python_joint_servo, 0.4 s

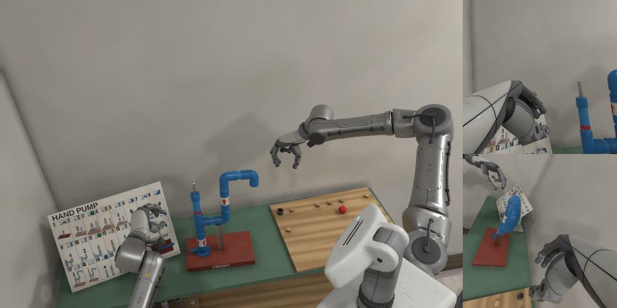R joints 111 81 -112 104 105 -37 10, 688 -356 354, 1 0 -100, 88 48 1, 45, tips 14 20 134, 26 81 135, 7 82 135, -11 44 71. L joints 48 47 -43 96 48 -20 50, 794 119 303, 33 -69 -65, -81 15 -57, 22, tips 15 -32 134, 25 -70 136, 6 -69 135, -11 -44 71. Torso joints 720. Base. Camera -209 504 1300, 67 -46 -58, -60 -80 -6
right.servo_j([1.938, 1.421, -1.963, 1.815, 1.835, -0.647, 0.180])
right.gripper.move(0.045)
right.move_thumb(0.014, 0.020, 0.134)
right.move_index(0.026, 0.081, 0.135)
right.move_middle(0.007, 0.082, 0.135)
right.move_ring(-0.011, 0.044, 0.071)
left.servo_j([0.841, 0.826, -0.758, 1.675, 0.833, -0.353, 0.872])
left.gripper.move(0.022)
left.move_thumb(0.015, -0.032, 0.134)
left.move_index(0.025, -0.070, 0.136)
left.move_middle(0.006, -0.069, 0.135)
left.move_ring(-0.011, -0.044, 0.071)
torso.move(0.720)
base.move(0.000, 0.000, 0.000)

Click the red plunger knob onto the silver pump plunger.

right.servo_j([1.866, 1.539, -2.059, 1.853, 1.700, -0.548, 0.258])
right.move_thumb(0.013, 0.021, 0.134)
right.move_middle(0.007, 0.081, 0.135)
right.move_ring(-0.011, 0.043, 0.071)
left.servo_j([0.841, 0.825, -0.758, 1.674, 0.833, -0.353, 0.873])
left.move_thumb(0.016, -0.031, 0.134)
left.move_ring(-0.011, -0.044, 0.072)
